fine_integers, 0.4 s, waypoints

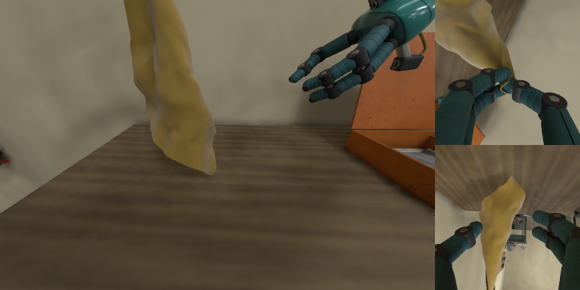R 471 -150 249, 16 72 -67, -99 8 -15, 63, tips 0 -41 145, 12 40 146, -12 40 146. L 522 117 461, 67 -10 -74, 71 36 60, 0, tips 0 2 142, 12 -4 145, -12 -5 145. Base. Head 0 28. Camera 199 0 271, 88 0 -47, 0 -100 0
47084,-14999,24933,-16680,16980,5705,6340,0,-4071,14507,1151,3951,14634,-1152,4008,14623,52230,11658,46102,14210,19871,4319,0,0,181,14185,1151,-403,14480,-1152,-520,14502,0,0,0,14,4886

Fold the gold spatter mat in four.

47467,-14791,25221,-16025,16308,6612,6498,0,-4098,14509,1151,4031,14635,-1151,4010,14625,51136,9759,51492,15820,18386,4969,0,0,-1495,13175,1151,1105,13649,-1152,1029,13696,-1,-4,0,10,4880
